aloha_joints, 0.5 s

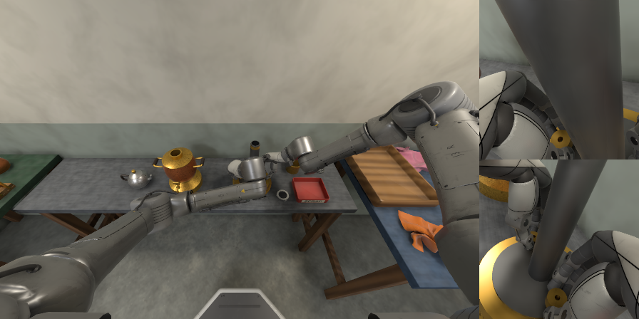R joints 86 46 -130 93 48 8 63, 639 -118 54, -21 17 -96, 65 76 0, 17, tips 16 35 134, 25 68 135, 6 67 135, -11 63 132. L joints 46 13 -67 91 8 -103 127, 638 -9 56, 20 -17 -96, -65 -76 0, 16, tips 16 -35 133, 25 -66 135, 6 -69 136, -11 -61 131. Torso joints 704. Base. Head 0 46. Camera 138 -1 683, 69 0 -72, 0 -100 0
[0.798, 0.227, -1.171, 1.581, 0.132, -1.803, 2.213, 0.15, 0.016, -0.035, 0.133, 0.025, -0.066, 0.135, 0.006, -0.069, 0.136, -0.011, -0.061, 0.131, 1.506, 0.796, -2.263, 1.621, 0.845, 0.147, 1.098, 0.16, 0.016, 0.035, 0.134, 0.025, 0.068, 0.135, 0.006, 0.067, 0.135, -0.011, 0.063, 0.132, 0.704, 0.000, 0.000, 0.000, 0.000, 0.800]

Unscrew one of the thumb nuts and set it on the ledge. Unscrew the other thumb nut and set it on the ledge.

[0.796, 0.236, -1.183, 1.594, 0.133, -1.791, 2.202, 0.18, 0.016, -0.034, 0.133, 0.025, -0.067, 0.135, 0.007, -0.069, 0.136, -0.011, -0.063, 0.131, 1.488, 0.810, -2.232, 1.633, 0.846, 0.112, 1.099, 0.18, 0.016, 0.034, 0.133, 0.025, 0.069, 0.135, 0.006, 0.068, 0.135, -0.011, 0.064, 0.132, 0.705, 0.000, 0.000, 0.000, 0.000, 0.800]
